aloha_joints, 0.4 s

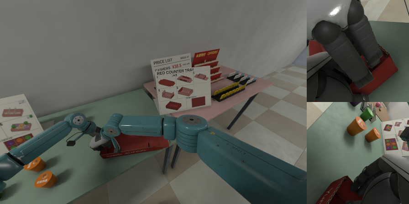R joints 73 -13 -91 62 71 -46 -22, 426 217 865, 18 -1 -98, -7 100 -2, 17, tips 15 28 124, 21 58 123, 4 63 123. L joints 50 44 -55 83 84 -70 -61, 473 239 819, -1 14 -99, -8 99 14, 7, tips 15 -37 124, 21 -59 125, 4 -59 124. Torso joints 321. Base. Camera 146 -9 1387, 77 -7 -64, -9 -100 0
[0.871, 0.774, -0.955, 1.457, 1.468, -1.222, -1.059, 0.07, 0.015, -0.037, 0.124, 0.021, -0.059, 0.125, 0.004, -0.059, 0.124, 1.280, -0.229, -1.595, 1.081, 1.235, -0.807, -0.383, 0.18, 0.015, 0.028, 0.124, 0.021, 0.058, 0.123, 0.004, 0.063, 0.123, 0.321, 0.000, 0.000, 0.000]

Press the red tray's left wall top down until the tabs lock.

[0.872, 0.776, -0.955, 1.464, 1.469, -1.224, -1.054, 0.00, 0.018, -0.043, 0.122, 0.021, -0.057, 0.124, 0.004, -0.057, 0.123, 1.315, -0.228, -1.622, 1.095, 1.258, -0.826, -0.355, 0.34, 0.015, 0.028, 0.124, 0.022, 0.081, 0.127, 0.004, 0.071, 0.129, 0.320, 0.000, 0.000, 0.000]
